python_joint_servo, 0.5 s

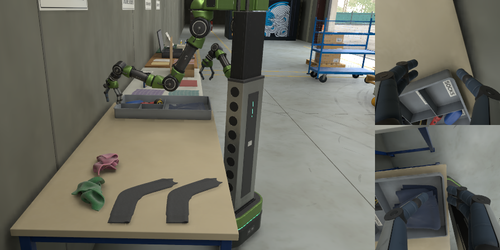R joints 19 -6 136 35 -104 137, 408 -271 1046, 0 0 -100, -77 -64 0, 36, tips 0 -27 146, 12 26 147, -12 26 147. L joints 32 22 87 14 -71 160, 586 503 972, 0 0 -100, 98 20 0, 76, tips 0 47 145, 12 -46 147, -12 -46 147. Torso joints 713. Base. Camera -1219 1824 1556, 62 -71 -32, -75 -66 2
right.servo_j([0.336, -0.100, 2.376, 0.603, -1.818, 2.399])
right.gripper.move(0.036)
right.move_thumb(0.000, -0.027, 0.146)
right.move_index(0.012, 0.026, 0.147)
right.move_middle(-0.012, 0.026, 0.147)
left.servo_j([0.556, 0.379, 1.527, 0.240, -1.247, 2.787])
left.gripper.move(0.076)
left.move_thumb(0.000, 0.047, 0.145)
left.move_index(0.012, -0.046, 0.147)
left.move_middle(-0.012, -0.046, 0.147)
torso.move(0.713)
base.move(0.000, 0.000, 0.000)

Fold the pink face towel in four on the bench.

right.servo_j([0.335, -0.102, 2.379, 0.603, -1.818, 2.399])
right.gripper.move(0.037)
left.servo_j([0.557, 0.378, 1.528, 0.241, -1.248, 2.786])
left.move_thumb(0.000, 0.047, 0.146)
left.move_index(0.012, -0.047, 0.147)
left.move_middle(-0.012, -0.047, 0.147)
base.move(-0.060, 0.137, 0.177)
